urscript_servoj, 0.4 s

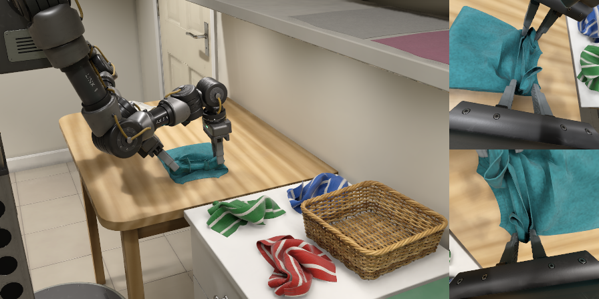R joints 15 1 -16 91 19 -102 6, 511 -203 42, 7 -1 -100, 16 99 0, 23. L joints 34 -8 -102 84 17 -77 80, 375 -179 42, 58 -26 -77, -21 -96 16, 32. Torso joints 870. Camera -116 -1463 691, 42 81 -40, 88 -47 -2
servoj([0.2673, 0.0253, -0.2825, 1.5826, 0.3322, -1.7775, 0.1043]) # right
rq_move(201) # right
servoj([0.5974, -0.1333, -1.7771, 1.4620, 0.2979, -1.3380, 1.3968]) # left
rq_move(181) # left
set_torso([0.870])

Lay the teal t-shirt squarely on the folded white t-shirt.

servoj([0.2595, 0.0300, -0.2712, 1.6027, 0.3308, -1.7806, 0.0946]) # right
rq_move(149) # right
servoj([0.6001, -0.1398, -1.7821, 1.4630, 0.3045, -1.3390, 1.4004]) # left
rq_move(148) # left
